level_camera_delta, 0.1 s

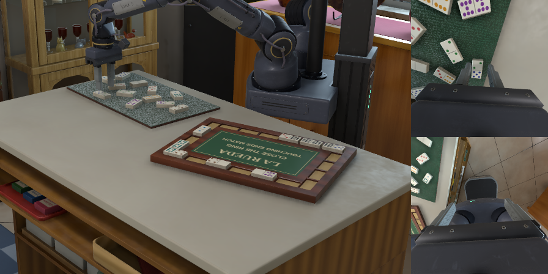R 64 397 2301, 0 100 0, 35 0 94, 110. L -298 656 2013, 0 100 0, -66 0 -75, 37. Base. Camera 713, 1 38 92, 100 -3 0

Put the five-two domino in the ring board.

R500500500500500500500 L489508515500501500500
